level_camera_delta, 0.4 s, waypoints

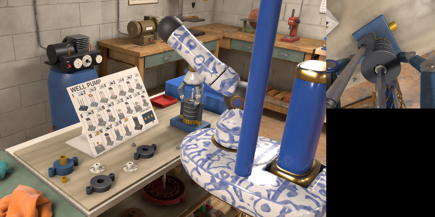R 161 581 1446, 0 100 0, 98 -1 -19, 68, tips 0 -41 146, 37 21 146, -37 21 146. Base. Camera 737, 2 40 92, 100 -4 0

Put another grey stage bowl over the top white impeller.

R500501500500500500512t500492500i507504500m493504500 B500500500
